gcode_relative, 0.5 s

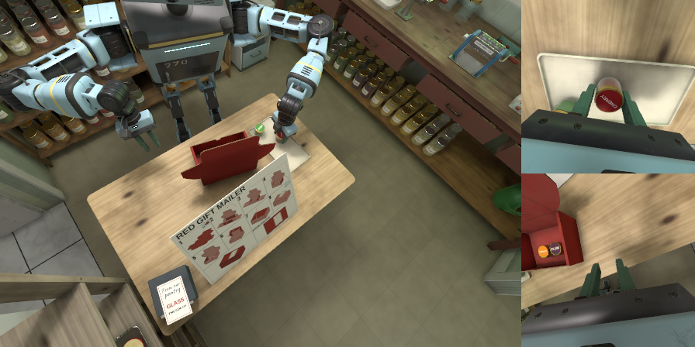R 461 -231 146, 33 17 -93, 6 -99 -16, 28. L 516 271 34, -1 1 -100, 98 19 0, 46. Base. Camera 988 -118 950, -34 24 -91, 38 92 10

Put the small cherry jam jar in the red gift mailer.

T2 G91 G1 X0.0 Y0.2 Z31.0 A0.0 B0.0 C0.0 S38.4
